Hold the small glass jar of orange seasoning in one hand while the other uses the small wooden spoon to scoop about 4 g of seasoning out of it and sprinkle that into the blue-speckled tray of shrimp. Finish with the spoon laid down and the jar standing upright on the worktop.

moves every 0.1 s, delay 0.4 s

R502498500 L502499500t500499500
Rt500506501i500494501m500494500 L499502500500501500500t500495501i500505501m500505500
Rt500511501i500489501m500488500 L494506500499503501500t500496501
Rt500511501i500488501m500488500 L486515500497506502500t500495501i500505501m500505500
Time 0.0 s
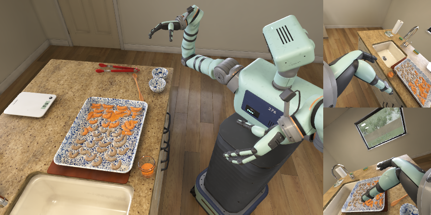C546 R504612469463533413408498539081t513490603i518589604m503590605e545671516 L552613333435551556543463583081t513510603i518411604m503411605e632625284

Rt500512500i500489500m500488500 L477525501496509503500t500495501m500501500
Rt500511500i500489500m500488500 L471532502495511504500t500489501i500505501m500502500
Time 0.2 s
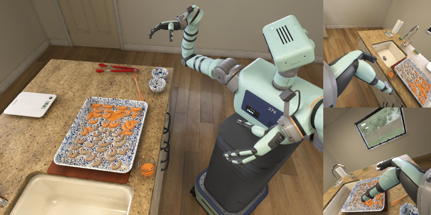C546 R504612469463533413408498539081t513491604i518587605m503588605e545671516 L552613333436551557543463582081t513509604i518412605m503411605e632626284

Rt500512500i500490500m500488500 L468534502495512505500t500498500i500501500m500501500
Rt500512500i500489500m500488500 L467535503495512505500t500494501i500504501m500503500
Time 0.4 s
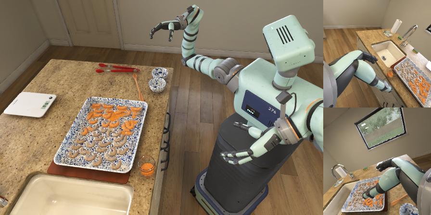C546 R504612469463533413408498539067t513499605i518579606m503579605e545671516 L549617333437552558547466581078t513506604i518416605m503415605e630628284

Rt500503500i500498500m500499500 L467535503494512504500t500505499i500498499m500501500
Rt501512498i500492499m500497499 L467535502494512504500e482533508
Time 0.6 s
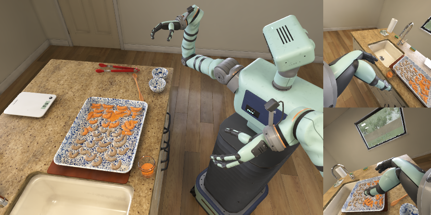C546 R504612469463533413408498539058t513504605i518574606m503575605e545671516 L544622333440552561553469579074t513503605i518417606m503416605e629631284

Rt500502500i500496500m500497500 L467536502495512505500
Rt500503500 L467536502495512505500
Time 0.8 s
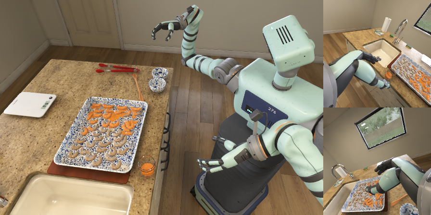C546 R503612469463533413408498539041t513512605i518566606m503565605e545671516 L534632334445553565563475574069t513499605i518419606m503417605e624641284

Rt500507499i500494499m500496500 L467535502494513505500
Rt500501500i500500499m500499500 L467535503494513505500
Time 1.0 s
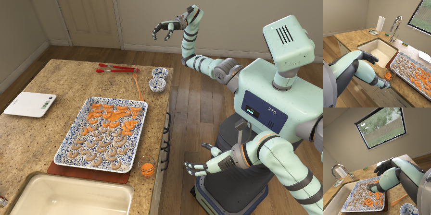C546 R504612469463533413408498539038t513514605i518564606m503565605e545671516 L529638335449555567568479570069t513500605i518419606m503418605e622644285

Rt500499500i500501500 L467535503495512505500
L467534502495511504500
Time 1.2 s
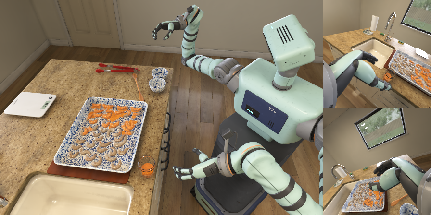C546 R504612469463533413408498539030t513519604i518560605m503562605e545671516 L521646335454555569575483564073t513503604i518418605m503418605e618652287

L469533502495511504500
L476526502495509504500
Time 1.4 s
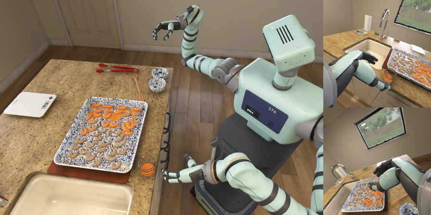C546 R504612469463533413408498539024t513522604i518557605m504560605e545671516 L512656336461558572584490554073t513504604i518417605m503418605e612659291

L484516501497506503500
L492508500
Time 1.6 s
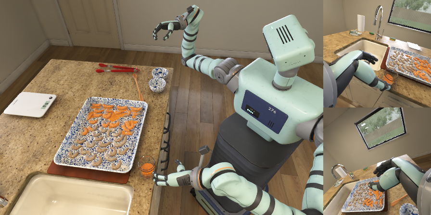C546 R503612469463533413408498539028t513519604i518560605m504560605e545671516 L504664337465559573588494547074t513504604i518417605m503418605e608663295

L498502500499500501500
hold
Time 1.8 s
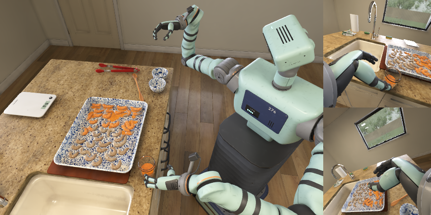C546 R503612469463533413408498539029t513519604i518560605m504560605e545671516 L500670337469560573591497541074t513504604i518417605m503418605e605664297

L502498500500500500500
hold
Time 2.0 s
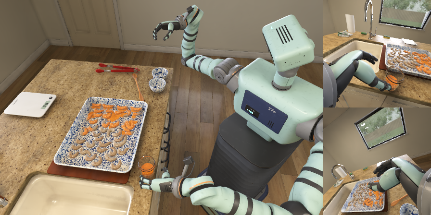C546 R503612469463533413408498539029t513519604i518560605m504560605e545670516 L496673337471561573593499537074t513504604i518417605m503418605e602665300

hold
hold
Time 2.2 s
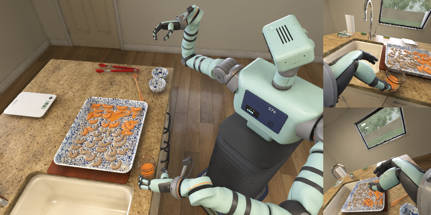C546 R504612469463533413408498539029t513519604i518560605m504560605e545670516 L496673338470562573593500538074t513504604i518417605m503418605e602665301

hold
R503497500 L503497499
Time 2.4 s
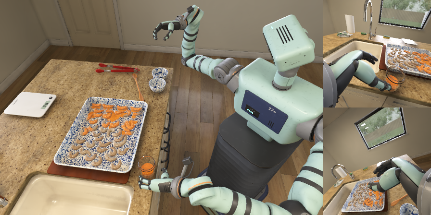C546 R504612469463533413408498539029t513519604i518560605m504560605e545670516 L496673338471562573593500537074t513504604i518417605m503418605e602665301

R504497499 L503496499
hold
R502498500 L502498500
hold
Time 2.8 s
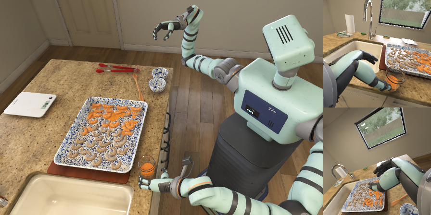C546 R504612469463533413408498539029t513519604i518560605m504560605e545670516 L496673338471562573593500537074t513504604i518417605m503418605e602665300

hold
R500499499501500500500
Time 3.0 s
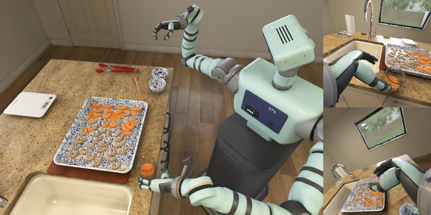C546 R504612469463533413408498539029t513519604i518560605m504560605e545670516 L496673337470562573593500538074t513504604i518417605m503418605e602665300

R496503497504498500500e501501501
R489509495508496501500e507501504
R481516494512495502500e513501507
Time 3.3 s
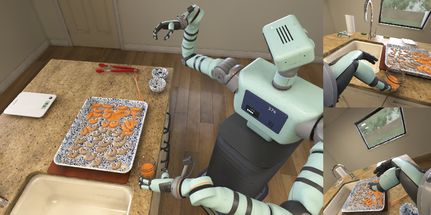C546 R504612469463533413408498539029t513519604i518560605m504560605e545670516 L497673337471562573593500538074t513504604i518417605m503418605e602665300

R474524494516494502500e516500509
R469533497520494504500e520499510
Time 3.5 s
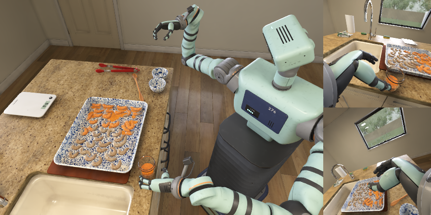C546 R503613469464536414407497537029t513519604i518560605m504560605e545670516 L497673337471562573593500538074t513504604i518417605m503418605e602665300

R465542501523494506500e523498511
R464551508526493507500e526495512
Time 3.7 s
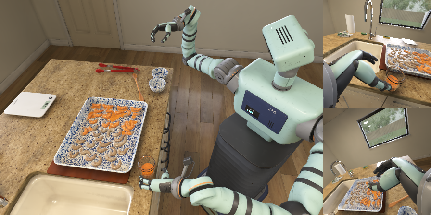C546 R500616468466541415406494534029t513519604i518560605m504560605e547670517 L497673337471562573593500538074t513504604i518417605m503418605e602665300

R466558515529493509500e527493512
R471562523531493510500e529492512
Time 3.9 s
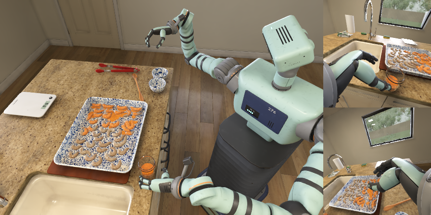C546 R491625466470554421405486527029t513519604i518560605m504560605e552670520 L497673337471562573593500538074t513504604i518417605m503418605e602665300

R478563529532494510500e527491510
R486559532532494509500e525488509
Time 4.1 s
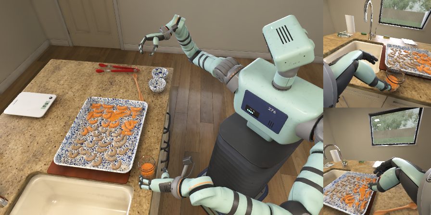C546 R483636468471567431404477518029t513519604i518560605m504560605e558669523 L497673337471562573593500538074t513504604i518417605m503418605e602665300

R493552531529493508500e521488507
R498541528524494506500e516489505
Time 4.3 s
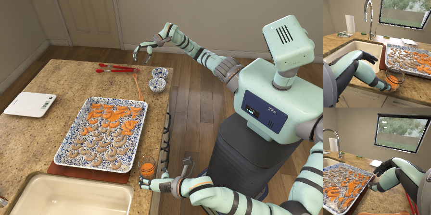C546 R477647472470576443405470509029t513519604i518560605m504560605e561668524 L497673337471562573593500538074t513504604i518417605m503418605e602665300

R501529522518496504500e513491504
R502517513511497502500e506495502
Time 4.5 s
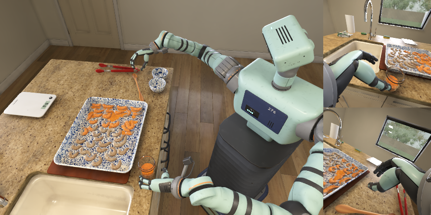C546 R472665481466587465408461493029t513519604i518560605m504560605e570665527 L497673337471562573593500538074t513504604i518417605m503418605e602665300

R502505505505499501500e500498500
hold
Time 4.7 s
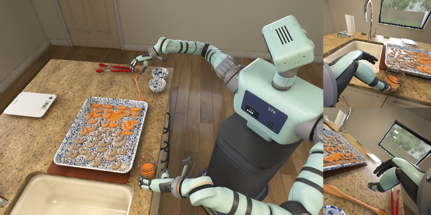C546 R471673486463590477410459483029t513519604i518560605m504560605e572664528 L497673337470562573593500538074t513504604i518417605m503418605e602665300

hold
hold
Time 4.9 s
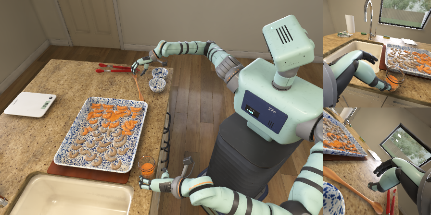C546 R471679491461591487412459475029t513519604i518560605m504560605e576661529 L497673337470562573593500538074t513504604i518417605m503418605e602665300

R500501500501500498500 L501502503501500501500
R499505499502500495500 L499506506502500501500e498512506
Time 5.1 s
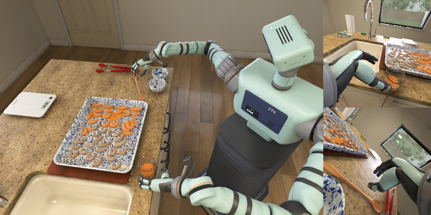C546 R471679492461591489412459475029t513519604i518560605m504560605e576661529 L496673337470562573593500538074t513504604i518417605m503418605e602665300

R497509499503500490500 L497513511504500502500
R495513499504500486500 L496519515506500503500
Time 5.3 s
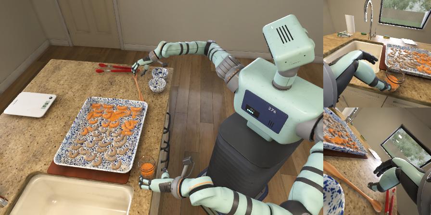C546 R471679492461591489412459475029t513519604i518560605m504560605e576661529 L497673337471562573593500538074t513504604i518417605m503418605e602665300

R494516499504500485500 L495522517507500503500
R494517499504500484500 L495521519506500502500
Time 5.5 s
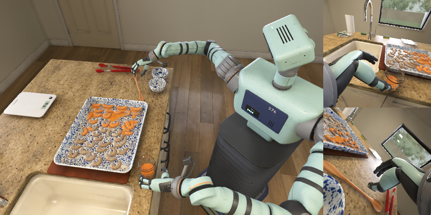C546 R471680492463592490411462474029t513519604i518560605m504560605e576661529 L496674338470561574593500537074t513504604i518417605m503418605e602666301

R495517499505499485500 L495517519504500502500
R497516499504499488500 L495514518
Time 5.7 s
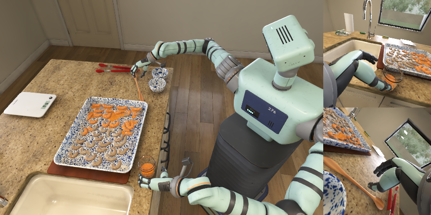C546 R470684491474596493407473473029t513519604i518560605m504560605e570655529 L495679342469556577593500537074t513504604i518417605m503418605e601672304

R499514499503500492500 L495511517
R500511500502501496500 L496508515
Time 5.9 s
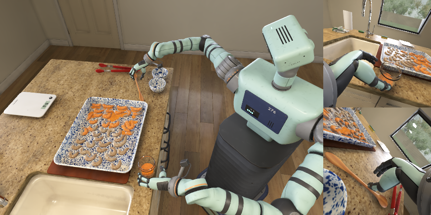C546 R468689491486599496405486472029t513519604i518560605m504560605e565651528 L493684346468552579593500537074t513504604i518417605m503418605e601677307

R501507499501500498500 L498504511501500500500
R501504499500500499500 L499502506
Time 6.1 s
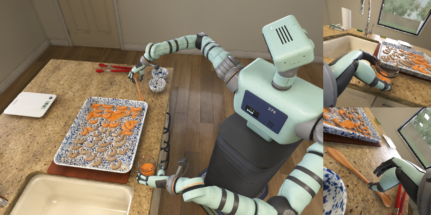C546 R468692491494600498404494471029t513519604i518560605m504560605e562649527 L492687349468551580593500537074t513504604i518417605m503418605e600678308

L500500503
hold
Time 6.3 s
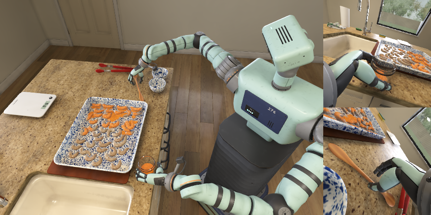C546 R467696491500600500404500471029t513519604i518560605m504560605e559647526 L491689353468551580593500537074t513504604i518417605m503418605e599679311

hold
hold
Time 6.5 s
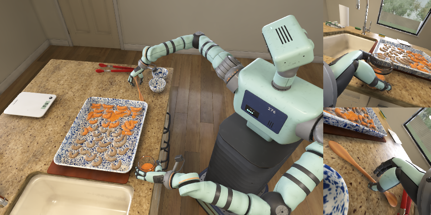C546 R467697491501600501404501471029t513519604i518560605m504560605e557647526 L490690355468550580593500537074t513504604i518417605m503418605e598680313

R502500500
R502501500
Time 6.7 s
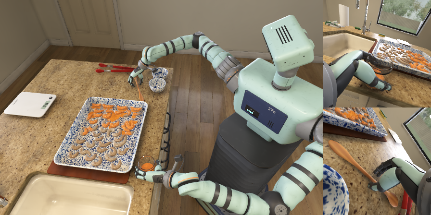C546 R467698491501600500404501472029t513519604i518560605m504560605e557647526 L490691356468550580593500537074t513504604i518417605m503418605e597680313

R501501500 Li500500501
R501501500
R502501500
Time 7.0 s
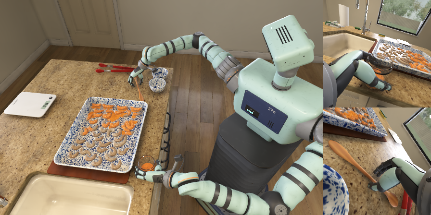C546 R467698491501600500404501472029t513519604i518560605m504560605e557647526 L490691356468550580593500537074t513504604i518417605m503418605e597680313

R502502500 Li500501500
Li500501500
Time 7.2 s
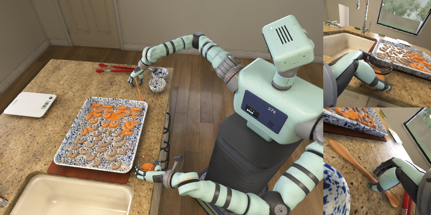C546 R467699491501600500404501472029t513519604i518560605m504560605e557647526 L490691356468550580593500537074t513504604i518417605m503418605e597680313

R502502500
hold
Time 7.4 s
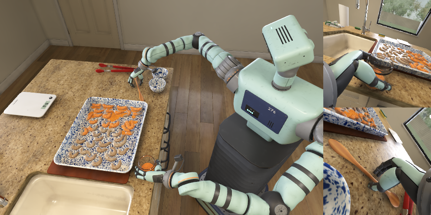C546 R467699491501600500404501472029t513519604i518560605m504560605e557647526 L490691356468550580593500537074t513504604i518416606m503418605e597680313

hold
R502501500t500504500i500496500m500495500 Lt500493500i500504499m500506500
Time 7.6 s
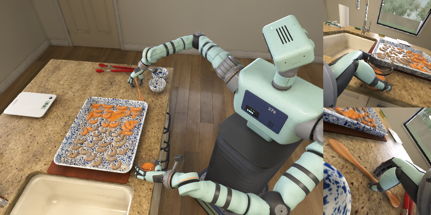C546 R467699491500600500404501472029t513519604i518560605m503560605e557647526 L490691356468550580593500537074t513504604i518417606m503418605e597680313

R502500500 Lt500488500i500509499m500511500
Rt500504500i500495500m500495500 Lt500487500i500510499m500512500
R502500500t500503500i500494500m500495500 Lt500488500i500512500m500512500
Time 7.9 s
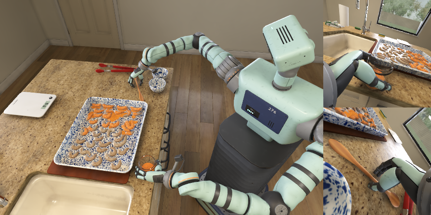C546 R467699491500600500404500472029t513519604i517560605m503560605e557647526 L490691356468550580593500537074t513504604i518418606m503418605e597680313

Rt500503500m500495500 Lt500496500i500503500m500501500
Rt500503500i500493499m500495500 Lt501485499i500507500m500503499
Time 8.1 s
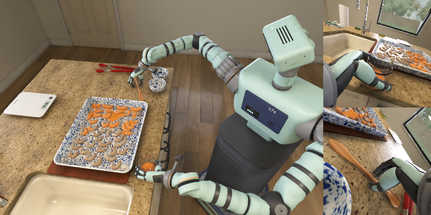C546 R467699491500600500404500472028t513519604i517560605m503560605e557647526 L490691356468550580593500537071t513502604i518419606m503419605e597680313

Rt500503500i500493499m500495500 Lt501474496i500513499m500506498
Rt500503500i500493499m500495500 Lt502471495i499516498m500509498
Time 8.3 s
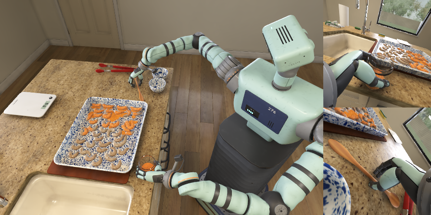C546 R467699491500600500404500472023t513522604i517559606m503556605e557647526 L490691356468550580593500537056t513494604i518426605m504426605e597680313

Rt500503500m500495500 Lt502471494i499518498m500512498
Rt499503500i500495500m500495500 Li499519498
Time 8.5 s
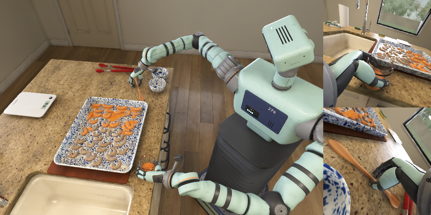C546 R467699491500600500404500472018t513524604i517557606m504552605e557647526 L490691356468550580593500537054t513494604i518429605m503427606e597680313

Rt499499500i500496500m500499500
Ri500496500
